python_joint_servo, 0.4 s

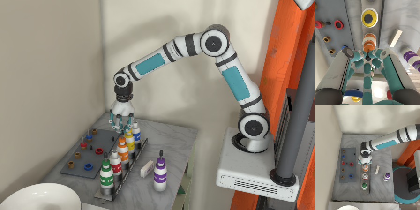R joints -1 25 99 0 52 -126, 617 9 215, 5 0 -100, -59 81 -3, 22, tips 0 -18 146, 17 -6 146, 11 15 146, -12 15 146, -17 -5 146. Torso joints 756. Base. Camera 139 1166 995, 23 -85 -46, -96 -28 4
arm.servo_j([-0.013, 0.444, 1.732, 0.003, 0.910, -2.191])
arm.gripper.move(0.022)
arm.move_thumb(0.000, -0.018, 0.146)
arm.move_index(0.017, -0.006, 0.146)
arm.move_middle(0.011, 0.015, 0.146)
arm.move_ring(-0.012, 0.015, 0.146)
arm.move_little(-0.017, -0.005, 0.146)
torso.move(0.756)
base.move(0.000, 0.000, 0.000)

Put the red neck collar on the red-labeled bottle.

arm.servo_j([0.023, 0.579, 1.473, 0.007, 1.058, -2.278])
arm.gripper.move(0.056)
arm.move_thumb(0.000, -0.036, 0.146)
arm.move_index(0.035, -0.012, 0.146)
arm.move_middle(0.022, 0.031, 0.146)
arm.move_ring(-0.023, 0.031, 0.146)
arm.move_little(-0.035, -0.012, 0.146)
